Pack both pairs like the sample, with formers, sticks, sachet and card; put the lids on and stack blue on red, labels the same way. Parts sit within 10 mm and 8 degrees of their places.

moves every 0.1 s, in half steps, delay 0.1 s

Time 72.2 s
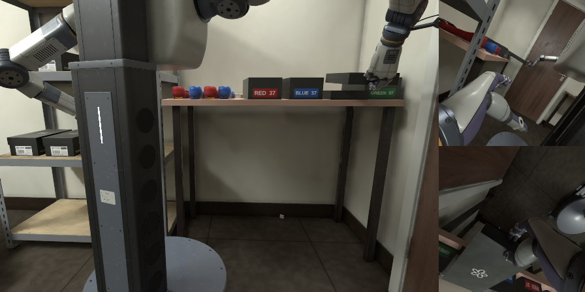C513 R628490462508532594495595469029t516526624i523569625m506571626r490543556l478541551e571427367 L403524497563524426423534445096t515512623i521394624m504394625r487393622l472396602e330484455

R473512410496492509500
R477510425497492508500
R483508444498494506500e475502477
R490506469e485504487
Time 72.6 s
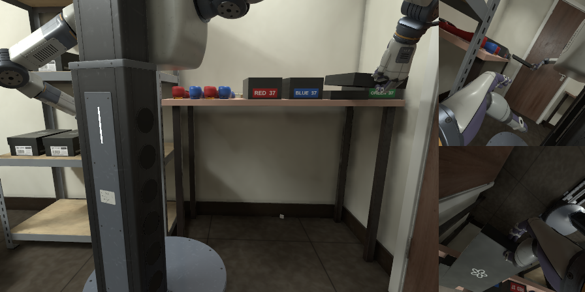C513 R623492444502534594492594466029t516526624i523569625m506571626r490543556l478541551e563424359 L402524497563524426423534445096t515512623i521394624m504394625r487393622l472396602e330484455

Re495506494
hold
hold
hold
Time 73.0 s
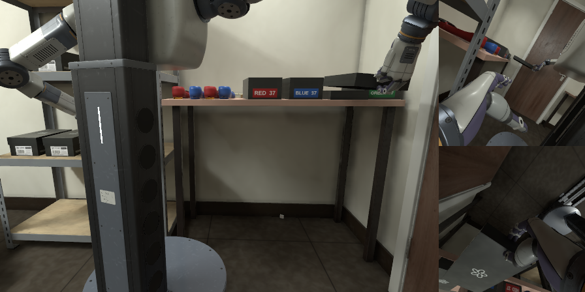C513 R622493440500535594491593466029t516526624i523569625m506571626r490543556l478541551e561425357 L402524497563524426423534445096t515512623i521394624m504394625r487393622l472396602e330483455

R500500500 L500502500
R500506500e500508500 L500506500e500508500
R500516500e500518500 L500516500e498516499
R500526500e500528500 L500524500e498526499
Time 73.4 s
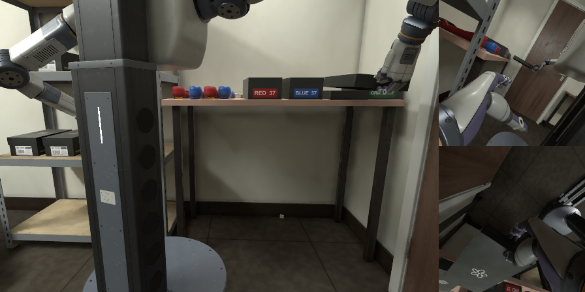C513 R622494440500535594491593466029t516526624i523569625m506571626r490543556l478541551e561425357 L402525497563524426423534445096t515512623i521394624m504394625r487393622l472396602e330484455

R500532500e500534500 L500532500e500534500
R500540500e500540500 L500542500e500540500
R500548500e500546500 L500550500e502548501
R500556500t505540481m499475487e502550501 L500556500e503552502
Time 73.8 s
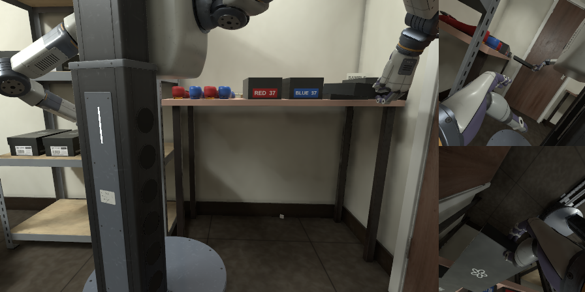C513 R622501440500535594491593466029t516526624i523569625m506571626r490543556l478541551e561432357 L403533497563524426423534445096t515512623i521394624m504394625r487393622l472396602e330491455

R500552500e502548501 L500554500e503550500
R500546500e500546500 L500548500e500546500
R500546500e500546500 L500546500e500546500
R500546500e500548500 L498546499e500546500
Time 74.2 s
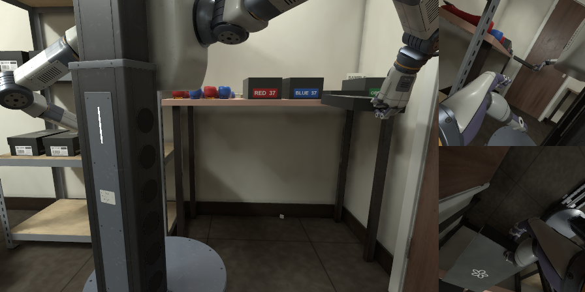C513 R622512440500535594491593466029t515526624i524568625m508571626r490543556l478541551e561441357 L403543497563524426423534445096t515512623i521394624m504394625r487393622l472396602e331501455

R500546500e500546500 L500546500e500546500
R500546500e500546500 L500546500e500546500
R500544500e498546499 L500544500e500544500
R500540500e498544499 L500540500e498542499
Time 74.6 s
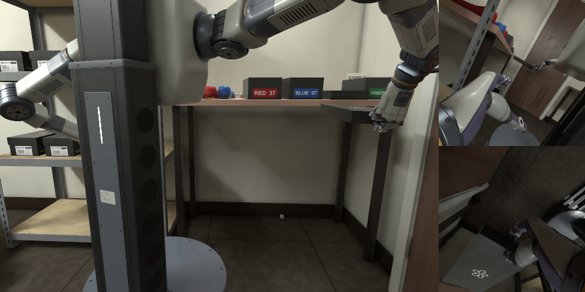C513 R622522440500535594491593466029t515526624i524568625m508571626r490543556l478541551e561451357 L403553497563524426423534445096t515512623i521394624m504394625r487393622l472396602e331510455

R500542500e498546499 L500542500e500544500
R500544500e498546499 L500544500e500544500
R500542500t507540482m497473486e498544499 L500544500e500542500
R500544500e500542500 L500544500e500544500
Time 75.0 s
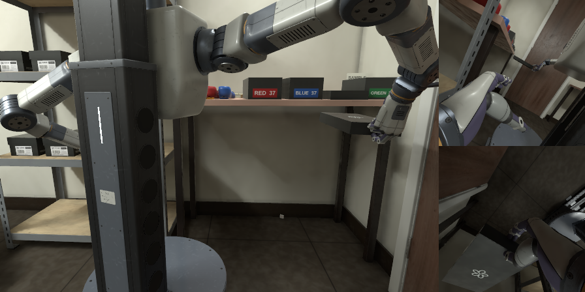C513 R622530440500535594491593466029t515526624i524568625m508571626r490543556l478541551e561460357 L403561497563524426423534445096t515512623i521394624m504394625r487393622l472396602e331519455

R500544500e500544500 L500544500e500544500
R500542500m500475487e498546499 L500544500e500544500
R500542500e498546499 L500544500e500544500
R500546500e500546500 L500546500e500546500
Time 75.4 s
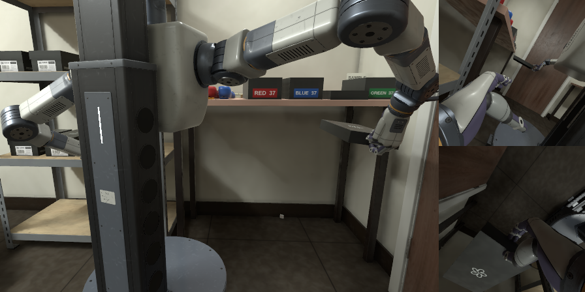C513 R622539440500535594491593466029t517525624i524569625m506570625r490543556l478541551e561469357 L403570497563524426423534445096t515512623i521394624m504394625r487393622l472396602e331528455

R500548500e500546500 L500546500e500546500
R500546500t503541482e500546500 L500546500e500544500
R500544500e498544499 L498544499e500544500
R500540500e498544499 L500542500e500542500
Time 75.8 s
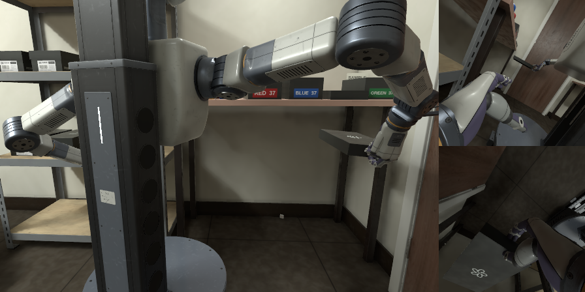C513 R622548440500535594491593466029t517525624i525569625m507571625r490543556l478541551e561478357 L403579497563524426423534445096t515512623i521394624m504394625r487393622l472396602e331537455

R500540500e498542499 L500540500e500542500
R500540500e498542499 L500540500e500542500
R500542500e500544500 L499544502e500544500
R500542500e498544499 L500544500e500544500
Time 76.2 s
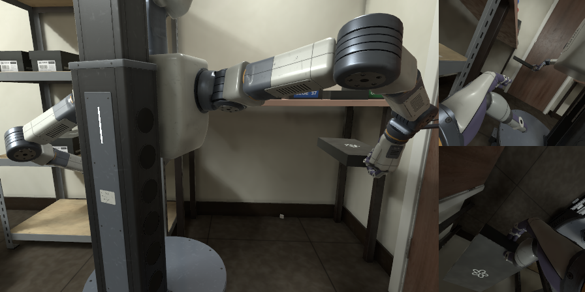C513 R622557440500535594491593466029t515525624i525568625m507571625r490543556l478541551e561487357 L402588497563524426423534445096t515512623i521394624m504394625r487393622l472396602e331546455

R500542500e498544499 L500542500e500542500
R498540499e498542499 L500540500e498540499
R500534500e497540498 L500534500e496536499
R500526500e497536498 L500526500e496530499
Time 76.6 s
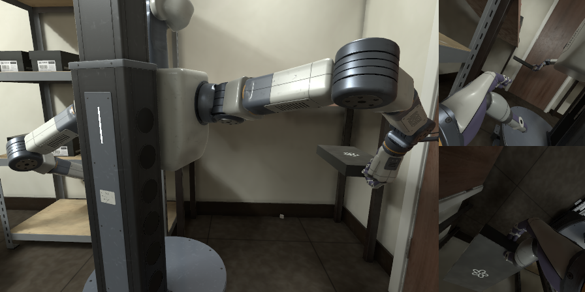C513 R622565440500535594491593466029t515525624i525568625m507571625r490543556l478541551e561495357 L402596497563524426423534445096t515512623i521394624m504394625r487393622l472396602e331554455

R500514500e498522499 L500516500e497518498
Re498508499
R500502500
hold
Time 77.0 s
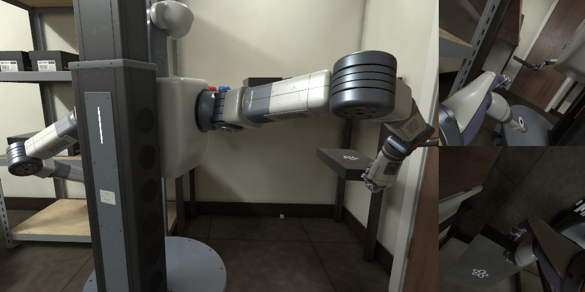C513 R622568440500535594491593466029t515525624i525568625m507571625r490543556l478541551e561500357 L402599497563524426423534445096t515512623i521394624m504394625r487393622l472396602e330559455

Rt506541481i497480493m498474486
hold
hold
R500504500 L500502500
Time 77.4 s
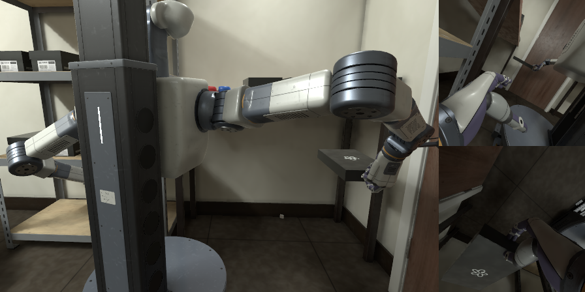C513 R622568440500535594491593466029t515525624i525567625m509571625r490543556l478541551e561500357 L402599497563524426423534445096t515512623i521394624m504394625r487393622l472396602e330559455

R500510500t507541482i496482494m495472486e500510500 L500508500e500508500
R500518500e498520499 L500518500e500518500
R500526500i497481494m499474487e498530499 L500528500e500530500
R500534500t500542481i499479493m507481491e498536499 L500536500e500538500
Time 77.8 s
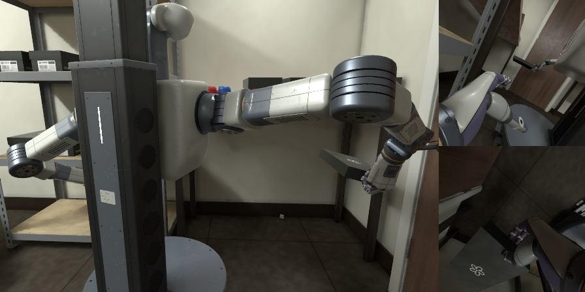C513 R622570440500535594491593466028t523525624i522569625m498566624r490543556l478541551e561502357 L402601497563524426423534445096t515512623i521394624m504394625r487393622l472396602e330560455

R498544499t496541481i498478492m506482490e498544499 L500544500e500544500
R498552499t495540482m501477488e500548500 L500554500e502550501
R500560500e502552501 L500560500e504554501
R500554500e502550501 L500554500e503550500
